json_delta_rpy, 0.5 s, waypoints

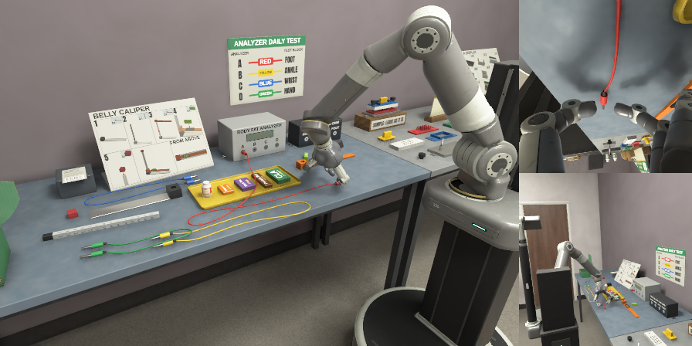R 224 -397 33, -49 -8 -87, -8 -99 14, 26, tips 0 -26 158, 30 123 159, 0 24 160, -30 125 157. Base. Camera 1026 458 604, -44 -79 -43, -87 49 -1

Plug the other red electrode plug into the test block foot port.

{"arm": {"position": {"x": -7.0, "y": -1.0, "z": -22.4}, "rotation": {"roll": -0.2, "pitch": -0.3, "yaw": 0.1}, "thumb": {"thumb_x": 0.0, "thumb_y": 0.1, "thumb_z": 0.1}, "index": {"index_x": 0.0, "index_y": 2.5, "index_z": -2.4}, "middle": {"middle_x": 0.0, "middle_y": -0.1, "middle_z": -0.3}, "ring": {"ring_x": 0.0, "ring_y": 0.3, "ring_z": 0.2}}}
